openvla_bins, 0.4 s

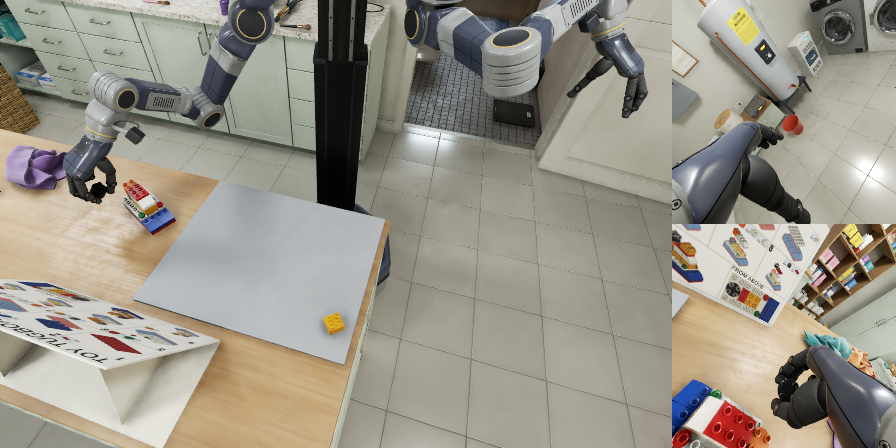R -538 -71 849, -11 63 77, -64 55 -54, 19, tips 15 30 124, 24 64 125, 7 64 125, -10 40 66, -21 39 60. L 594 -275 830, -2 65 76, -76 -50 41, 96, tips 15 12 123, 21 -106 124, 4 -106 125, -13 -107 122, -28 -104 102. Base. Camera 702, 2 -65 -76

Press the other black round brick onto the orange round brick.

119 155 122 140 136 121 51 128 128 128 128 128 128 128 128 128 128 128 128 128 128 128 128 128 128 128 128 128 255 128 128 128 128 128 128 128 128 128 128 128 128 128 128 128 128 128 128
